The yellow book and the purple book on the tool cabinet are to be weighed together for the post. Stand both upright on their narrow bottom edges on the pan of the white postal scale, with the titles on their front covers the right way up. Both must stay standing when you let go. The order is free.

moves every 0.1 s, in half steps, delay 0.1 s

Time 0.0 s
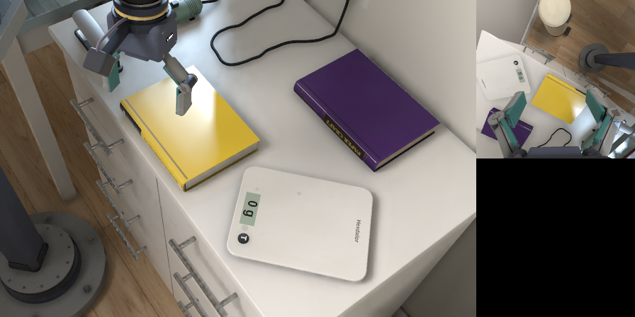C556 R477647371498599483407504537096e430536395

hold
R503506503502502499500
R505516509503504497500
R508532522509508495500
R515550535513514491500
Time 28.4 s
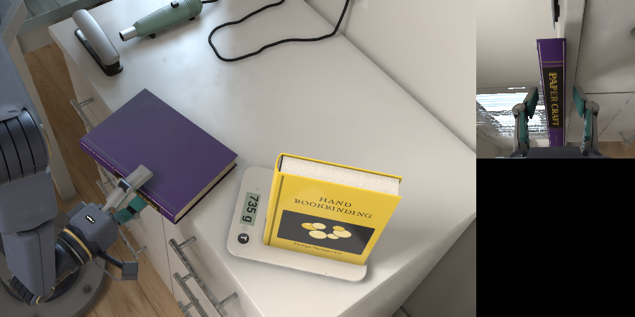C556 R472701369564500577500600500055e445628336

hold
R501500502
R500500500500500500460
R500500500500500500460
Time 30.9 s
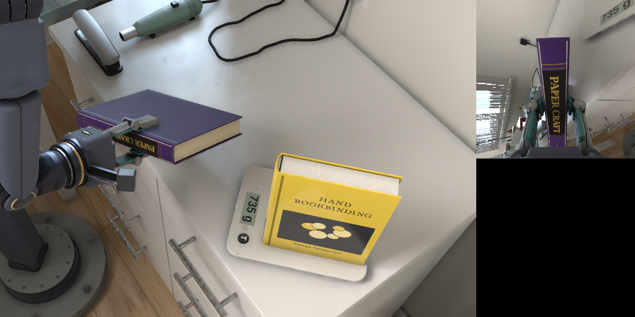C556 R475675377565541564503582443031e452579348

R545440506475504495500
R559446501478504493500e495436568
R574452494481504493500
R584458487481506493500
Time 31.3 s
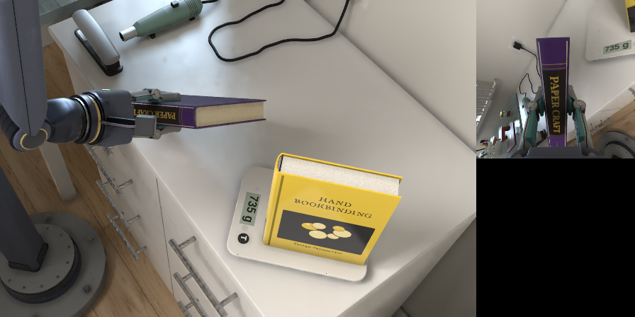C556 R484663378568553551504567426031e451559364

R592462486481508493500
R596466485479508494500
R599468483478508493500
R600468481478508493500
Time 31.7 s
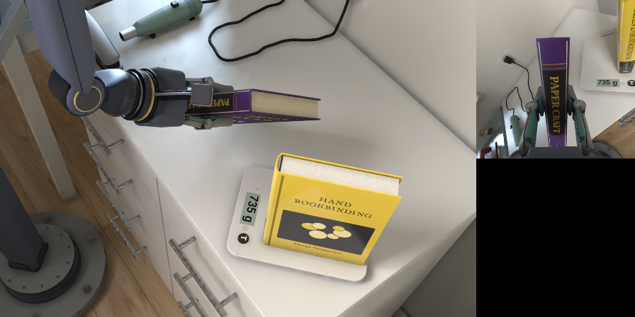C556 R504655376571559538501553415031e450552377

R600470481476508494500
R599474480476510494500
R599476477476510494500
R598480475476510494500
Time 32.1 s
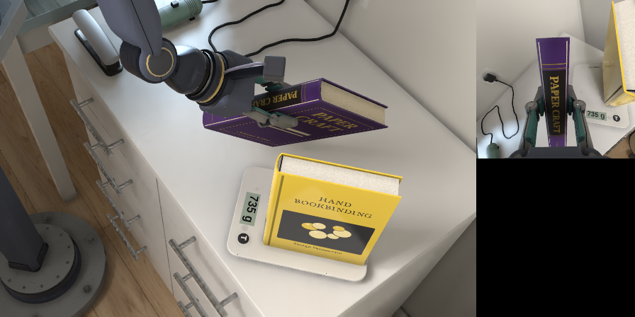C556 R527650372575562521497535407031e453551385

R594482474475512495500
R586490470476512497500
R577494470479512497500
R562500470479510497500
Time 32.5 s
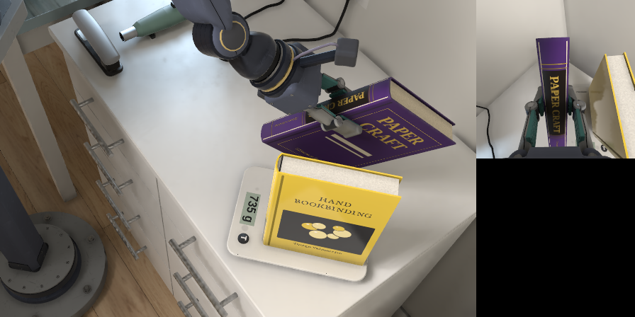C556 R547647367577564502489517402031e460556390

R547504472483508499500
R534508475484508500500
R523508480487508501500
R512502489493504501500
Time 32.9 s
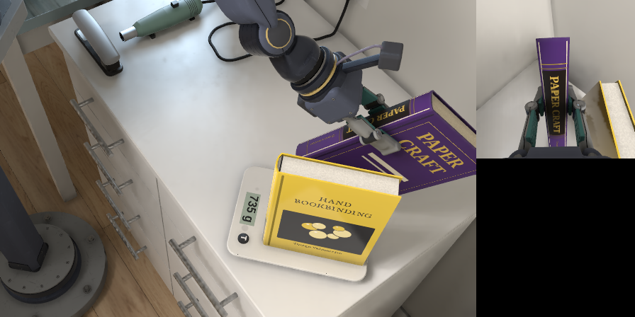C556 R559649361576563488482503402031e467562394

hold
hold
hold
hold
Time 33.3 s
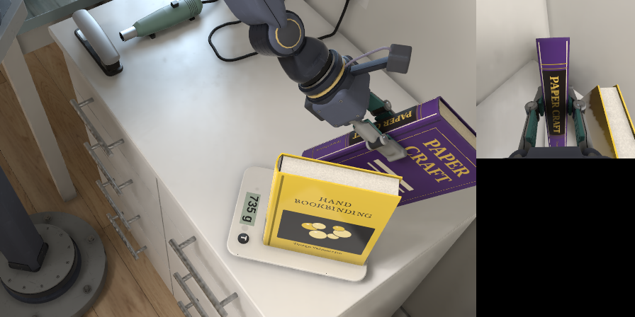C556 R560650360575564484480500402031e468564395

R500496500500500497500
R496500501499500496500
R489502502498500491500
R477506504498500486500
R464510507496500480500
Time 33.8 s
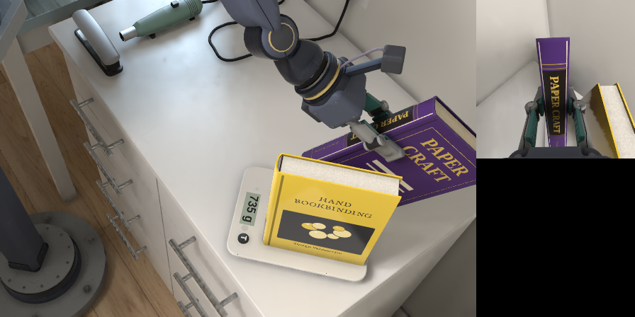C556 R559650360578561484480500402031e469565399

R453514510493500471500
R447518509492502467500
R447524509492502467500
R448528511494500466500
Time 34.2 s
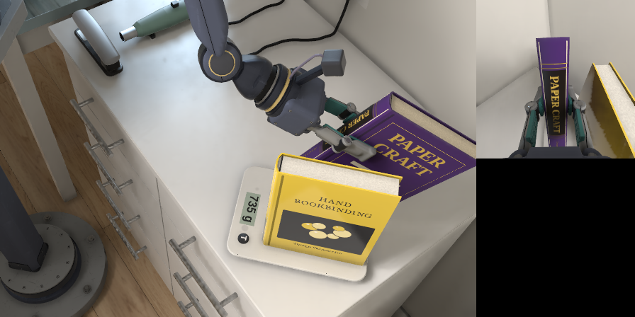C556 R549654362589542482480500402031e473571411

R450532509495500467500
R455532510495500470500
R463534506496500474500
R470532505497500481500
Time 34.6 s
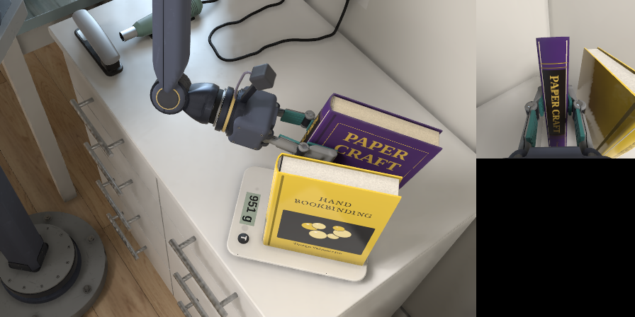C556 R538660364597516480480500402031e480587413

R477528504498500489500
R484524503499500493500
R490520504499500496500
R494516502500500500500
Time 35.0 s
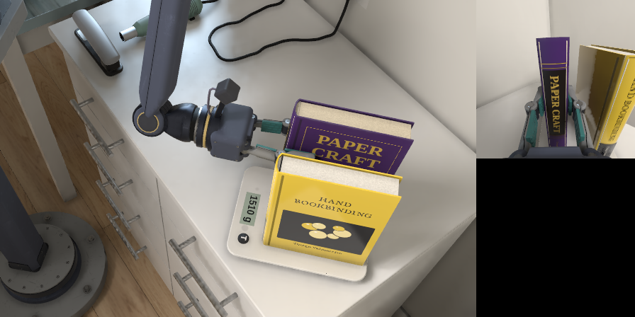C556 R532665365598500480480500402031e483599412

R497512500503500503500e501500492
hold
hold
R500500500500500500500
